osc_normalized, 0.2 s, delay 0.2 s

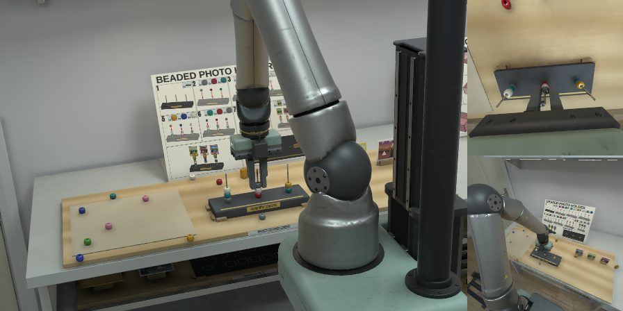R 93 -380 73, 0 0 -100, -100 -3 0, 15. Base. Camera 416 990 682, -18 -92 -36, -97 22 -6

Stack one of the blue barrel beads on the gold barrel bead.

[0.000, 0.001, 0.024, 0.000, 0.000, 0.000, 0.48, 0.000, 0.000, 0.000]
